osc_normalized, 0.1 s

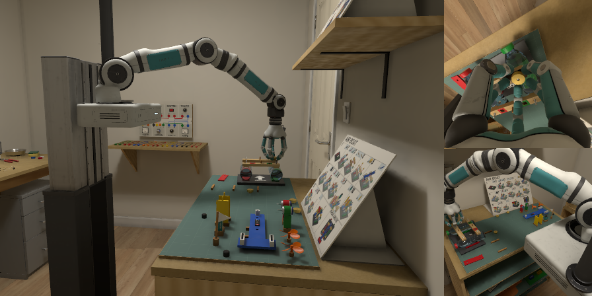R 664 345 981, 0 0 -100, 17 -98 0, 33, tips 0 -25 146, 23 -8 146, 14 19 146, -14 19 147, -23 -8 146. Base. Camera 601 -1149 1245, -12 98 -15, 99 12 1

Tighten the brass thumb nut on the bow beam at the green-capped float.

[0.000, 0.000, 0.000, 0.000, 0.000, 0.314, 0.58, 0.000, 0.000, 0.000, 0.000, 0.000, 0.000, 0.000, 0.000, 0.000, 0.000, 0.000, 0.000, 0.000, 0.000, 0.000, 0.000, 0.000, 0.000]
